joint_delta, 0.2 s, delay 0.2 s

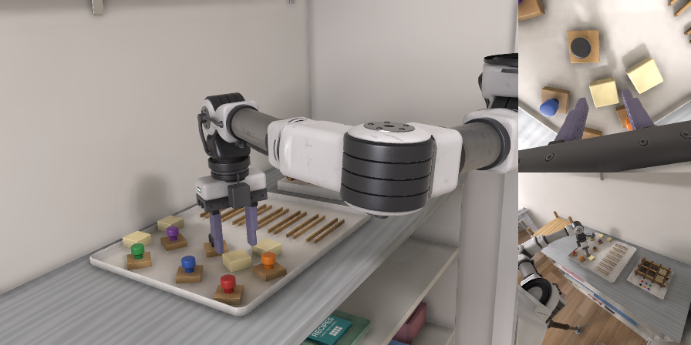R joints -79 94 87 112 85 91 1, 664 176 50, 0 0 -100, -56 -83 0, 50. Torso joints 608. Base. Camera 168 886 435, 50 -81 -29, -86 -51 -6

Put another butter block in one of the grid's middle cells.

R500487520502519486499497 B500500500
